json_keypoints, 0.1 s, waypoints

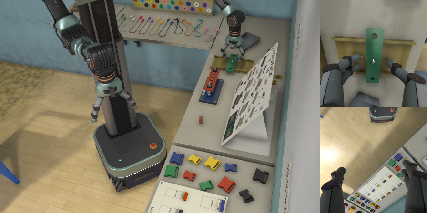R 620 -170 322, 0 0 -100, 0 100 0, 126, tips 0 -75 146, 12 74 147, -12 74 147. L 262 607 57, 0 0 -100, -71 -71 0, 61, tips 0 39 146, 12 -38 147, -12 -39 147. Base. Camera 1465 -333 1102, -68 27 -68, 43 90 -8
{"right": {"points": [619.8, -170.0, 442.1, 619.6, -243.3, 322.2, 619.5, -97.2, 321.9], "thumb": [0.0, -74.9, 145.6], "index": [11.5, 73.7, 146.7], "middle": [-11.5, 73.7, 146.7]}, "left": {"points": [261.6, 606.7, 177.0, 233.0, 578.1, 57.0, 290.2, 635.4, 57.0], "thumb": [0.0, 39.5, 145.8], "index": [11.5, -38.5, 146.7], "middle": [-11.5, -38.7, 146.7]}, "base": [0.0, 0.0, 0.000]}

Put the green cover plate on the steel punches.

{"right": {"points": [619.4, -170.1, 442.2, 619.4, -243.3, 322.3, 619.3, -97.2, 322.1], "index": [11.5, 73.6, 146.8], "middle": [-11.5, 73.6, 146.8]}, "left": {"points": [261.2, 610.2, 173.2, 231.7, 581.0, 53.3, 289.6, 639.1, 53.0], "thumb": [0.0, 40.4, 145.7], "index": [11.5, -38.9, 146.7], "middle": [-11.5, -39.3, 146.7]}, "base": [0.4, 1.0, 0.000]}
